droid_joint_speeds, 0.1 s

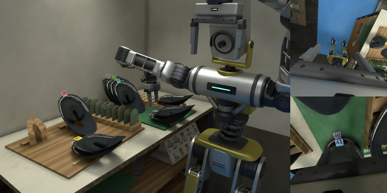R joints 132 66 71 108 72 68 -83, -142 -517 108, 0 13 -99, -100 -1 0, 52. L joints 157 5 -131 55 158 -111 37, 395 84 531, 0 0 -100, 0 -100 0, 110. Torso joints 458. Base. Camera 1032 366 628, -74 -60 -31, -63 78 1

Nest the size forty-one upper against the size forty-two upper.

[0.01, 0.00, 0.03, 0.01, 0.01, -0.04, -0.01, 0.53, 0.00, 0.00, 0.00, 0.00, 0.00, 0.00, 0.00, 0.00, 0.000, 0.000, 0.000, 0.00]
